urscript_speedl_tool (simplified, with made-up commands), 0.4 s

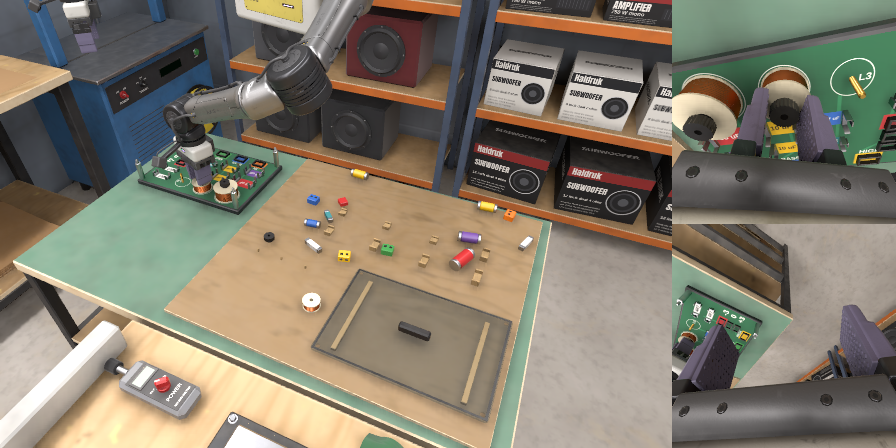R -656 447 1255, 0 100 0, -32 1 95, 94. L -349 687 978, 0 100 0, -69 0 72, 29. Base. Camera 744, 0 66 75, 100 0 0

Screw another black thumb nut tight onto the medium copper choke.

right: speedl(in_tool([0.000, 0.000, 0.000, 0.00, 0.00, 0.00]), a=5)
right: rq_move(0)
left: speedl(in_tool([-0.001, 0.001, -0.002, -0.02, 0.01, -2.09]), a=5)
left: rq_move(177)
set_base([0.000, 0.000, 0.000])
